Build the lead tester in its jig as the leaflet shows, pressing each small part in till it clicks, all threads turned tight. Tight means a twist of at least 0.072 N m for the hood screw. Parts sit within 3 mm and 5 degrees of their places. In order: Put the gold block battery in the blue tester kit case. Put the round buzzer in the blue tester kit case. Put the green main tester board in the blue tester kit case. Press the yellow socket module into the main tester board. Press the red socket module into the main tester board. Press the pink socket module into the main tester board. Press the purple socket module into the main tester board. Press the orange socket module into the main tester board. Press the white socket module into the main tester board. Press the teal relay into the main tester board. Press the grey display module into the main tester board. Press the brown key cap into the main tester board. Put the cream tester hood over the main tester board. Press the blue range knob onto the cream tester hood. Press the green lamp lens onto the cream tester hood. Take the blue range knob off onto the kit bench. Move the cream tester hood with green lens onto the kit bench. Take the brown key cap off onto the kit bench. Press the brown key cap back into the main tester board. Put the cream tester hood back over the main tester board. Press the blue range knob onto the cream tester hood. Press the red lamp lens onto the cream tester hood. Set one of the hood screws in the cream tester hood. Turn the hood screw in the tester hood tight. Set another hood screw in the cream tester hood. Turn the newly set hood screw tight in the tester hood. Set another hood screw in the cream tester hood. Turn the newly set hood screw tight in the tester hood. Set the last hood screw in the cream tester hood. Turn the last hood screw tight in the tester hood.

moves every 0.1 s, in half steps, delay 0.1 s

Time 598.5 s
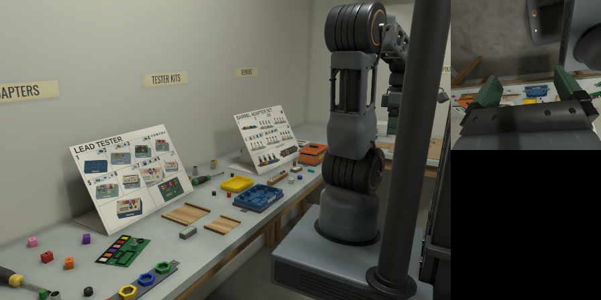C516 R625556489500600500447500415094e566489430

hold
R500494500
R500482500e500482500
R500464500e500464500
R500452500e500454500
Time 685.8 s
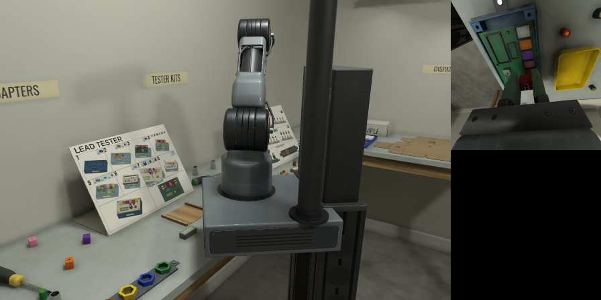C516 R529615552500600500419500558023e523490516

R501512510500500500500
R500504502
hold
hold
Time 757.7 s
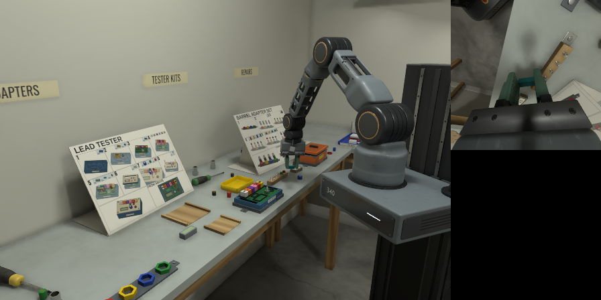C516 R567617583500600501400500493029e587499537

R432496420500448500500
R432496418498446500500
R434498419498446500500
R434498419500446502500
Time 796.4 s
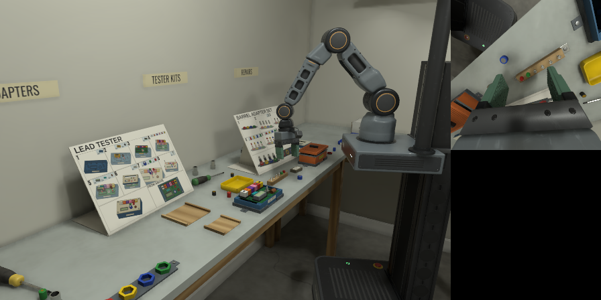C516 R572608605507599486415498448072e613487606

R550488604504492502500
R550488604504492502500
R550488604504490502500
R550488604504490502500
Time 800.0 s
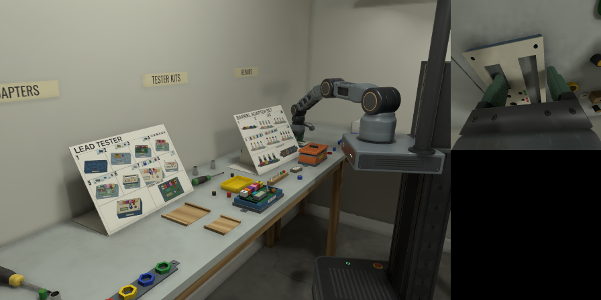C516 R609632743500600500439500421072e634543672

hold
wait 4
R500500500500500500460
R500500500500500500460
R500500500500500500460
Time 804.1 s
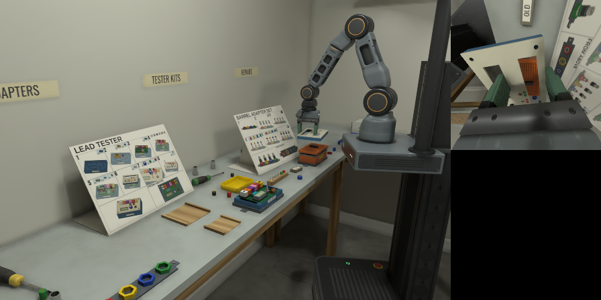C516 R597595638500600500416500554065e638475614

R452508400500516502500
R448508400500508500500
R446508399
R446510399498500500500
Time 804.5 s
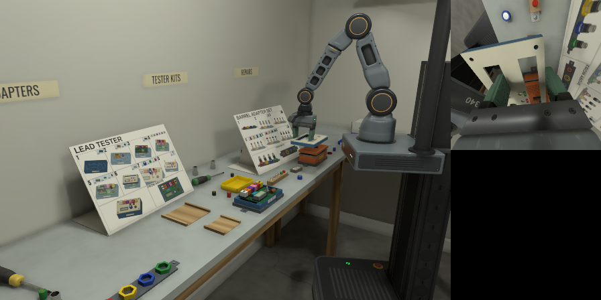C516 R586596617500600501419500559065e632476607

R446512397
R446512397
R448514400
R450518400
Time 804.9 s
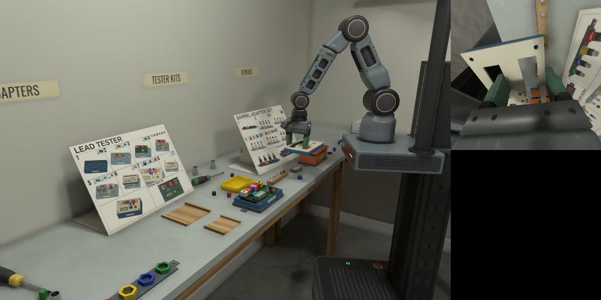C516 R575599596500600501419500559065e624479598

R450520398
R452522398
R452522398
R452524398
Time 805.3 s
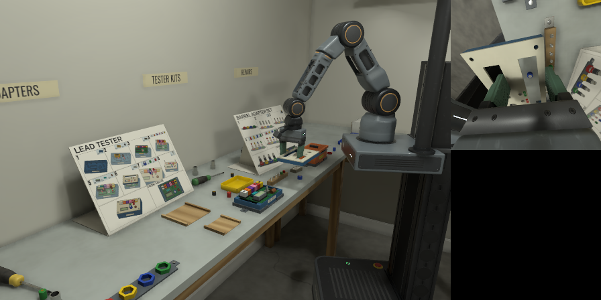C516 R566603577500600500419500559065e615485588

R452526398
R454528398
R454526400
R457524408
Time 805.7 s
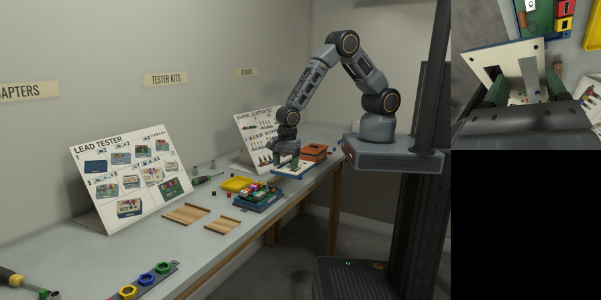C516 R555609553500600500419500559065e608495577

R460522417
R469518433
R478512450
R488506473
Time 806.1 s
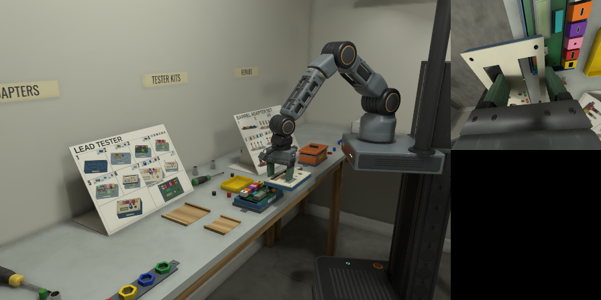C516 R550613541500600500419500559065e604504569

hold
hold
hold
hold
R474502504
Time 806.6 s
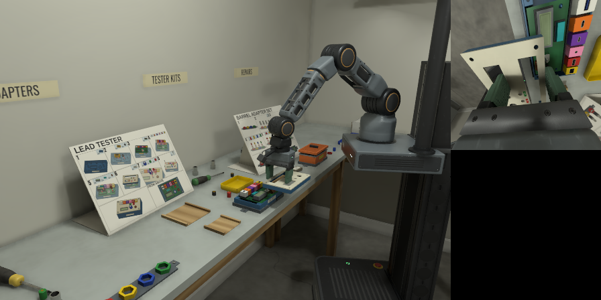C516 R549613540500600500419500559065e604505568

R447504506
R429508509
R423508508
R427506510
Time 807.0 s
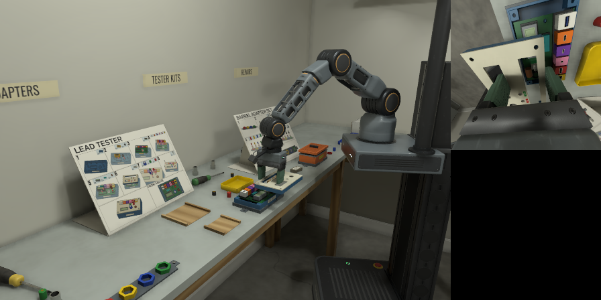C516 R536614542500600500419500558065e597514570

R435504509498500500500
R449504506
R464502503
R480502502
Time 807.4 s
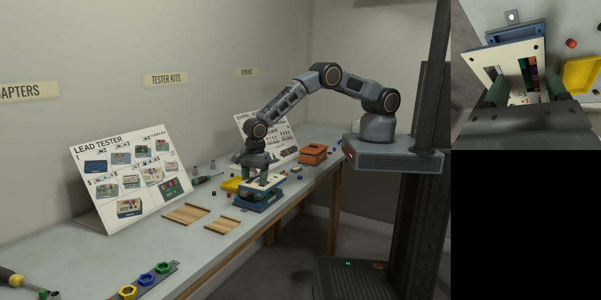C516 R525615543500600499419501559065e592523571

hold
hold
hold
hold
R500512500
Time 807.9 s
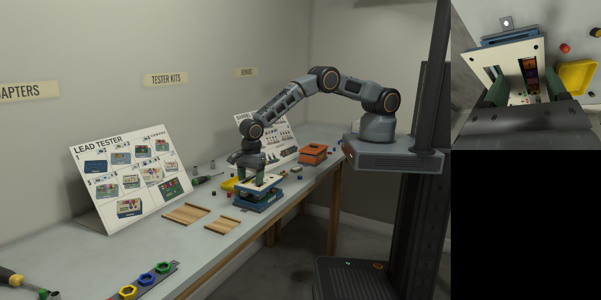C516 R524616543500600499419501559065e592524571

R500524500
R500526500
R500518500
hold
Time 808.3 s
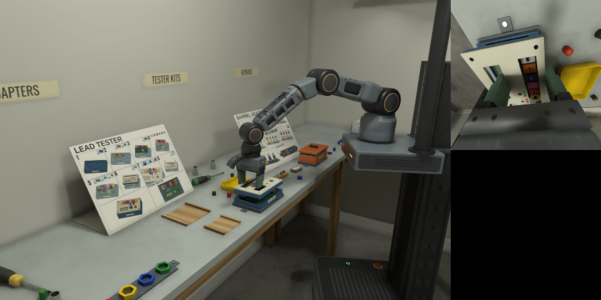C516 R524620543500600499419501559065e591527571

R500504500
hold
hold
hold
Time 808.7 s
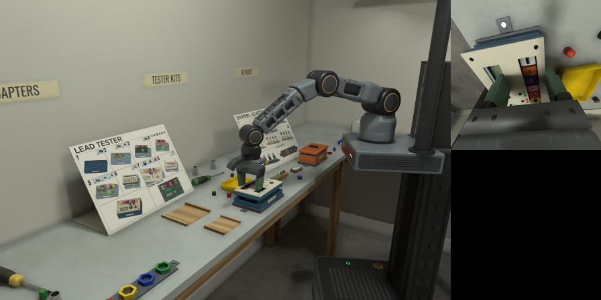C516 R524621543500600499419501559065e591528570

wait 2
R500500500
R500504500500498502500
R500508500
R500510500
R502510500
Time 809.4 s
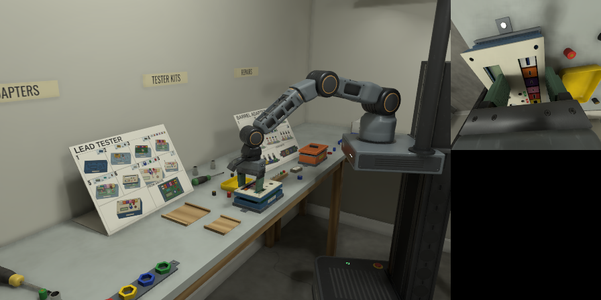C516 R523622543499600499418500558065e591528570

R502510500
R500508500
hold
R500500500
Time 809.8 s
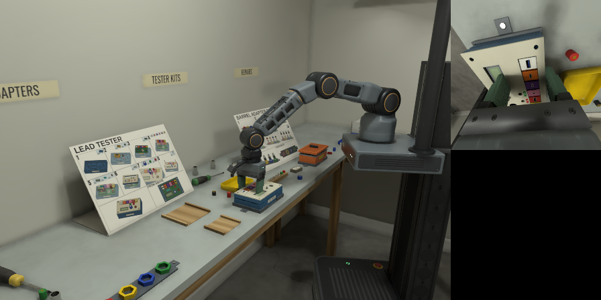C516 R524624543499600499418500558065e591530570

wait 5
R500498500
R500498500500500500510
R500498500500500500505
hold
hold
hold
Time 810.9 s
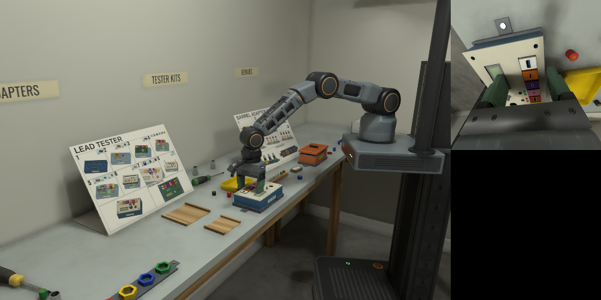C516 R524624543499600499418500558075e591529570

hold
hold
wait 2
R509478509
R520458522
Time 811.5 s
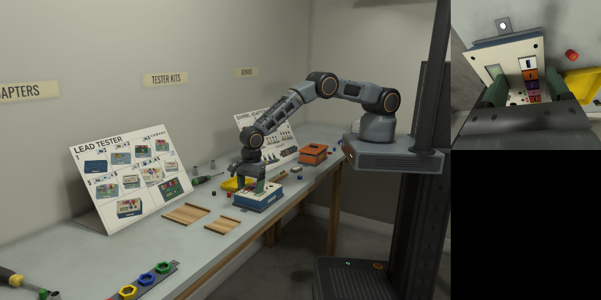C516 R524623543499600499418500558070e591527571

R543460543
R565480563
R574494574
R576500578500500500466
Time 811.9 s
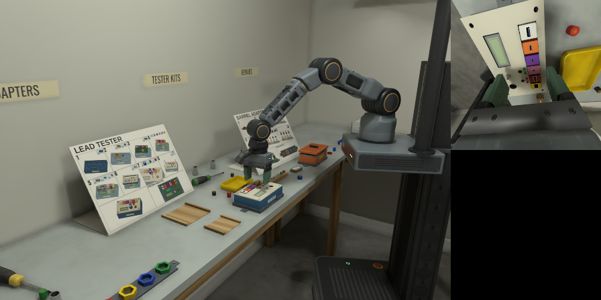C516 R536617555499600499418500558070e596510576

R576504576
R576506576502500498500
R576506576
R576506576
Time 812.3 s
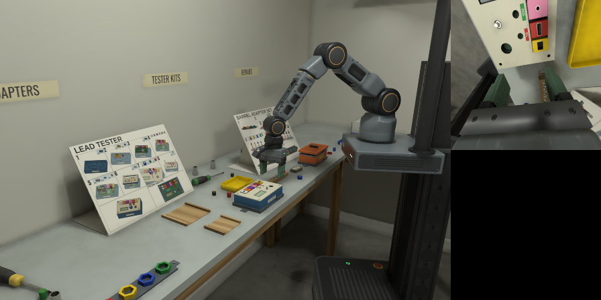C516 R553618572499600499418500558052e601500584

R576506576
R576508576500502498500
R574508574
R573510572
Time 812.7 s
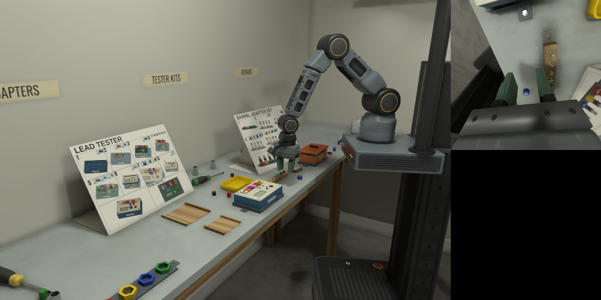C516 R567619586500600499419500558036e606493592

R565512563502500500500
R554514554
R535520537
R520522522
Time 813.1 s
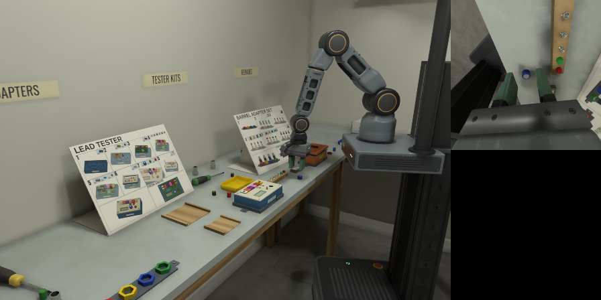C516 R580622598499600500419500558036e607492599

R509516509
hold
hold
hold
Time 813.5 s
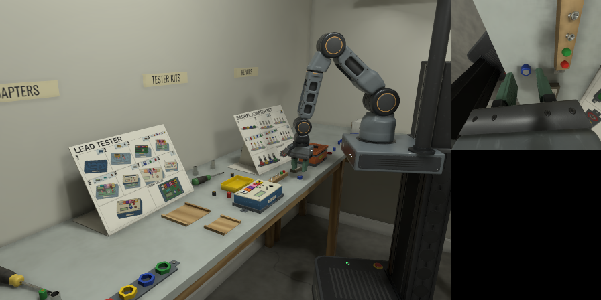C516 R582624600500600500419500558036e605493600

hold
hold
R500514498
R500530498
R498538498
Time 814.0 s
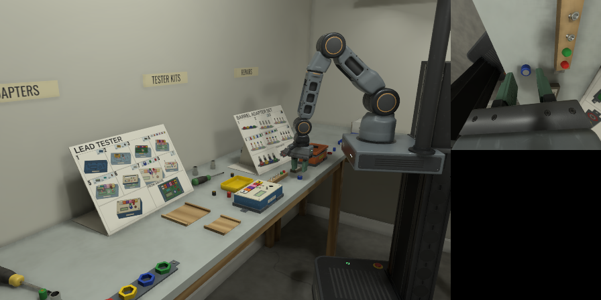C516 R582626600500600500419500558036e603496600

R500536498500500498500
R502530500
R500522500
hold
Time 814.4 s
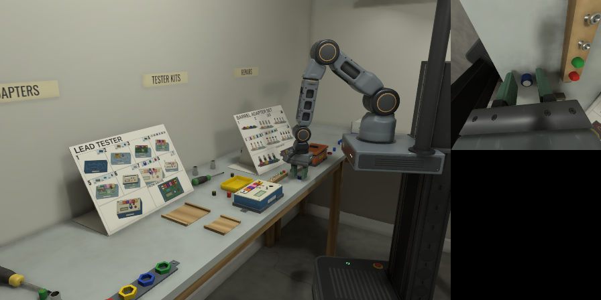C516 R582634600501600500419501558036e598501599

R500502500
R500500500
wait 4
R500500500500500500464
hold
hold
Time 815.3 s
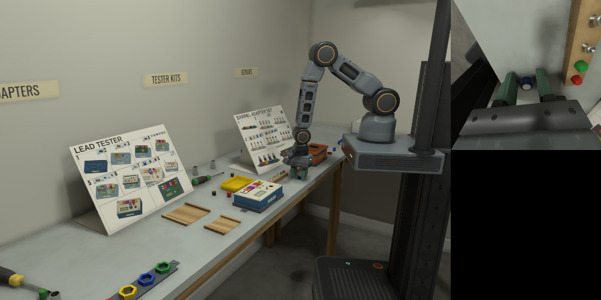C516 R582634600501600500419500558036e598502599

hold
hold
hold
hold
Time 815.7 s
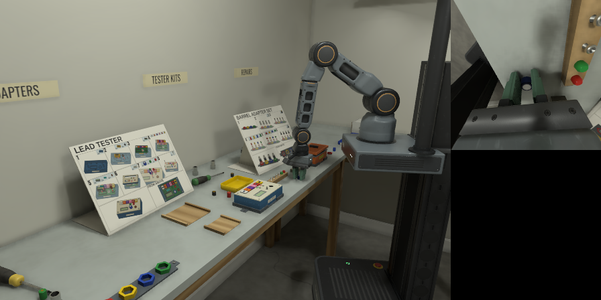C516 R582634600501600500419500558020e598502599

hold
R498472498
R494444494
R482432475500492500500
R464436451500484500500
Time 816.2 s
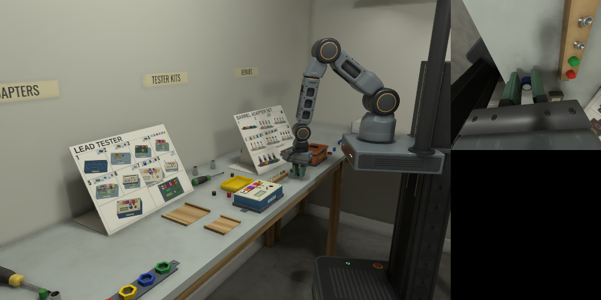C516 R581627599500600500419500558020e604494598

R451452434500476500500
R446470426498468500500
R442486423498464500500
R442492421500464500500
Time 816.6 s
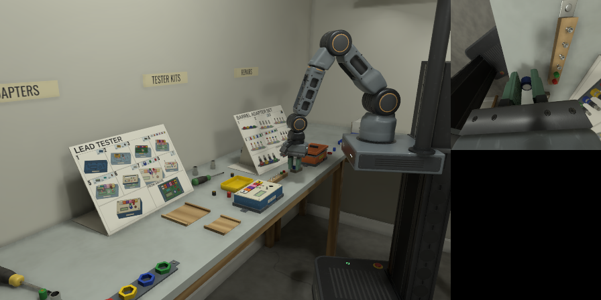C516 R571618584500600500409500540020e607493589

R442492421500464500500
R442492421498464500500
R442494421498464502500
R442494421500464502500
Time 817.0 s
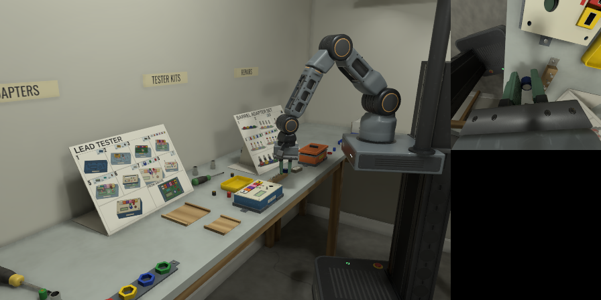C516 R558616568501600500401501515020e604498580

R444494423500466502500
R445496428498468500500
R449500434498474500500
R456502442500482500500
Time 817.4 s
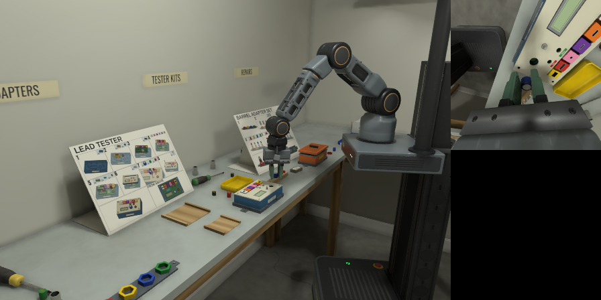C516 R545615550500600500401500488020e600506573

R469508459
R482512475
R491510487498500502500
hold
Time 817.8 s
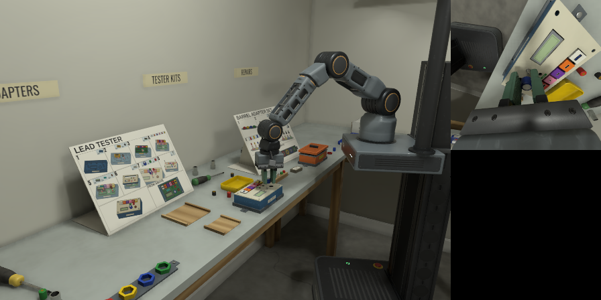C516 R540617544500600500401500484020e598512570

hold
hold
hold
R500508500
R500514500500498498500
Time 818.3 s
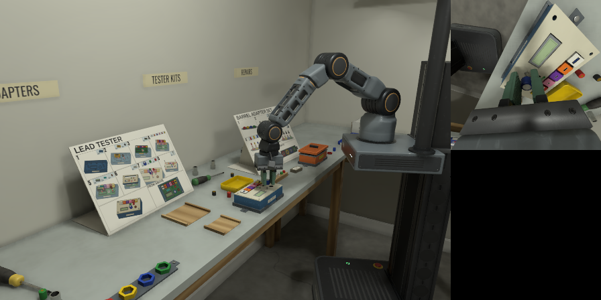C516 R540618543500600500401500484020e598512570

R500512500
hold
hold
hold
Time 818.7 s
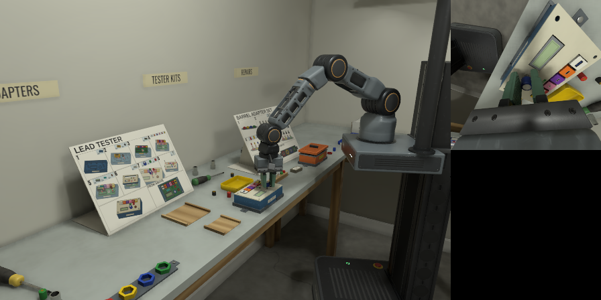C516 R540620543501600500401500483020e597514570

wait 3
R500502498
R500504498
R500506500
hold
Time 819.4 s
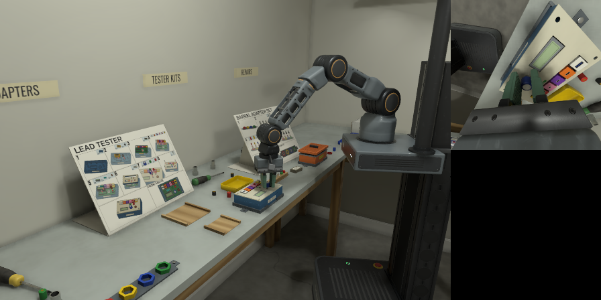C516 R540621543501600500401501483020e597514569

R498504502
R500504500
R500510500
R500514500
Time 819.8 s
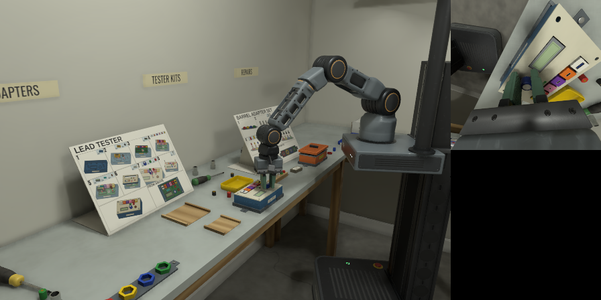C516 R540622543501600500401500483020e597515569

R500516500
R500518500
R502524500500500500500
R502530500
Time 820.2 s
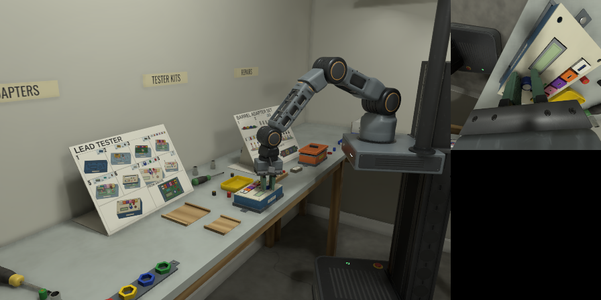C516 R540623543500600500401500484020e596516569

R500530500
hold
hold
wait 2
R500518500
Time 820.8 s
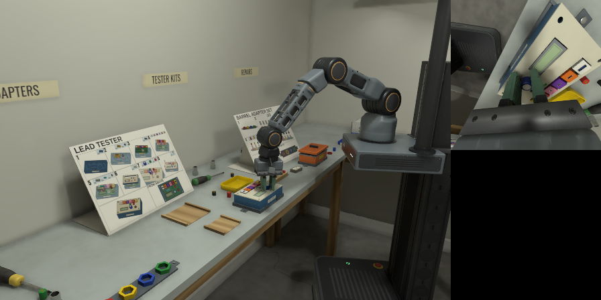C516 R540623543500600500401500484020e596516569

R500510500
R500506500
R500502500500500500513
hold
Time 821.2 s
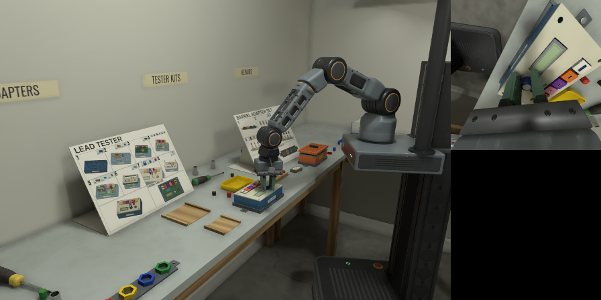C516 R540623543500600501401500484020e596516569

hold
hold
hold
hold
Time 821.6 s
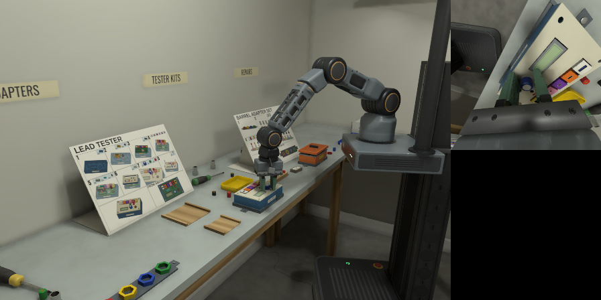C516 R540623543500600500401500484033e596516569

hold
hold
R503474510
R508452527500502500500
R514460553498512500500
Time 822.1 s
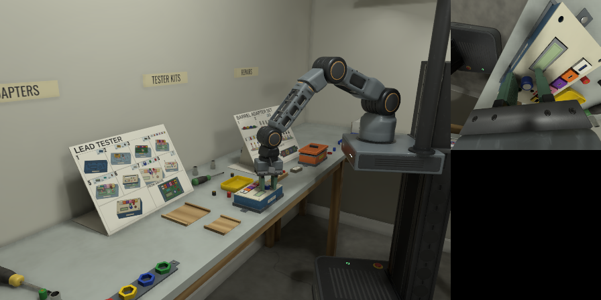C516 R540618545500600500401500484033e598511571

R518484574500526500500
R520500576500534498500
R521504572500538500494
R519508570500538500500
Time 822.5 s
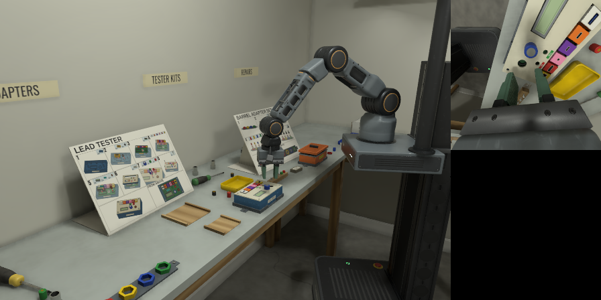C516 R544616559500600500400500503033e599504579

R519508568500538500500
R519508568500540498500
R519510568502540500500
R517512568502538500500
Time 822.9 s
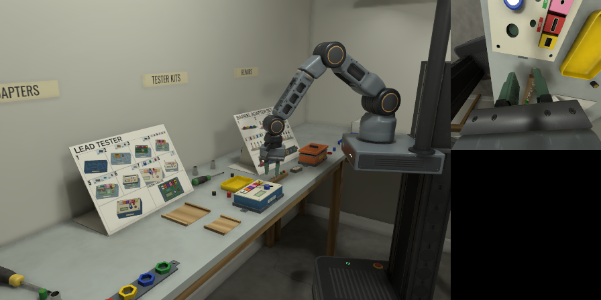C516 R548618573500600499405501532027e599502586

R517512566500536500500
R517512564500532500500
R516516557500526500500
R511520541500514500500
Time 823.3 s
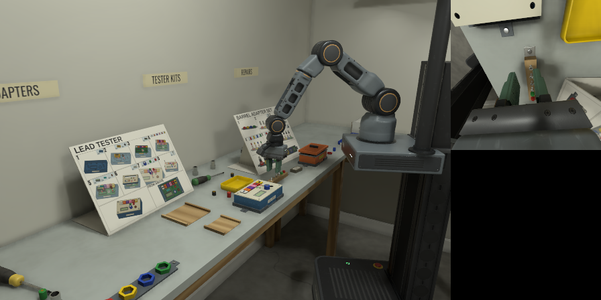C516 R552621589500600499417500557027e599501593

R508524527
R505516514
hold
hold
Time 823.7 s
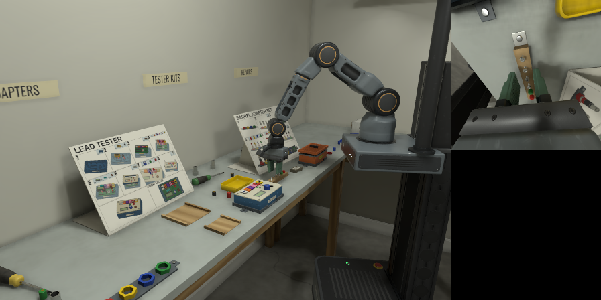C516 R554624592500600499419500558027e598502595

hold
hold
R506474506
R509454513500498500500
R511462517500478500500
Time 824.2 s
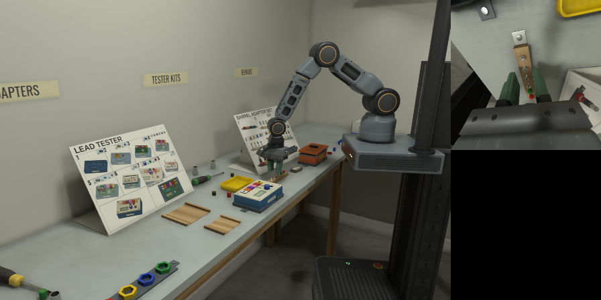C516 R554619594500600499418500557027e601498596

R513486517500454498500
R507498513500442500500
R505502508500438500500
R506502506500438500500
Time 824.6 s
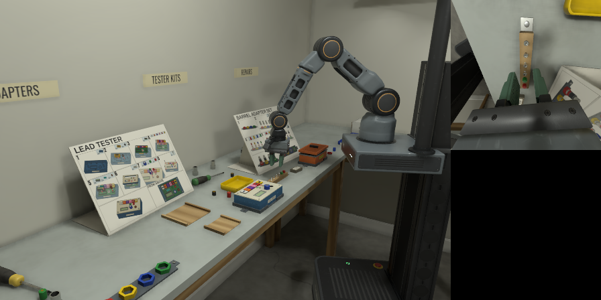C516 R556617596500600499404500528027e602497597

R506502504500438500500
R504500504500438500500
R504500506500438500500
R504502506500438500500
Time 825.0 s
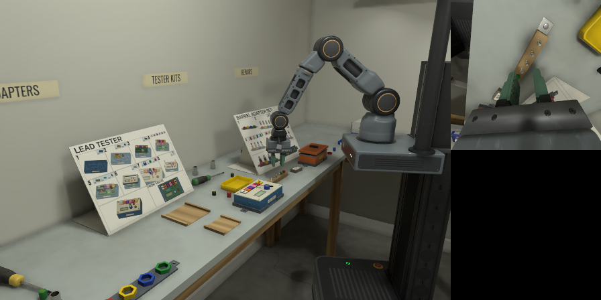C516 R557618597500600500403500477027e602496598

R506502506500438500500
R506502506500438500500
R504502506500438500500
R504502504500438500500
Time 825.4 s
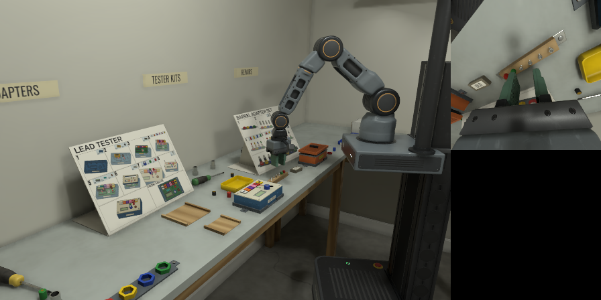C516 R558618599500600500420500440027e602496599

R504502504500438500500
R504502506500438500500
R504502506500438500500
R504502504500438500500
